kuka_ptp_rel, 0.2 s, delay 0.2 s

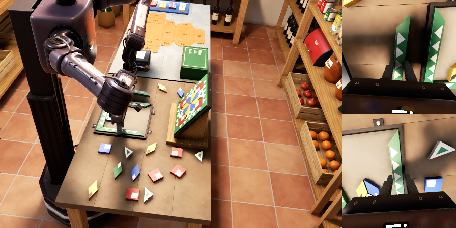R joints 89 46 -124 134 -63 -24 -2, 264 -168 42, 0 0 -100, -10 -99 0, 32. L joints 89 35 -122 129 -64 -21 -12, 280 126 39, 1 0 -100, -21 -98 0, 26. Torso joints 757. Base. Camera 421 -1185 1073, 5 74 -67, 100 0 7

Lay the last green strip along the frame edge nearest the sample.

R: PTP_REL {A1 5.10, A2 14.44, A3 -6.26, A4 2.04, A5 1.10, A6 -0.78, A7 -3.03}
R: GRIP(50.1)
L: PTP_REL {A1 -1.12, A2 -4.86, A3 4.13, A4 -4.04, A5 -2.54, A6 2.65, A7 16.21}
L: GRIP(18.5)
SET_torso({t1 -1.4})
